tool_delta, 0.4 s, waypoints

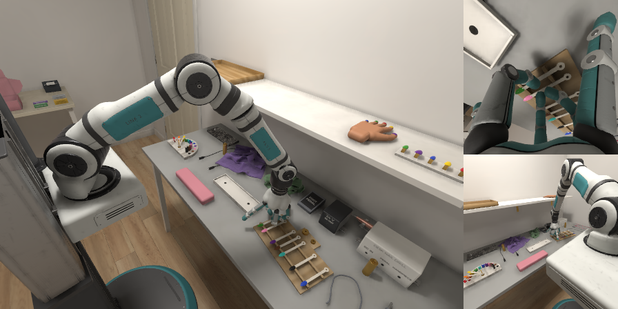R 196 702 583, 0 100 0, 47 0 -88, 13, tips 0 -15 133, 107 -34 135, 9 12 133, -9 12 133, -113 -36 129. Base. Camera 745, 2 57 82, 100 -4 0

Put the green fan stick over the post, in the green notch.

R500498524500500501501t500499500i504499496m501501500r500500500l501500501 B500500500
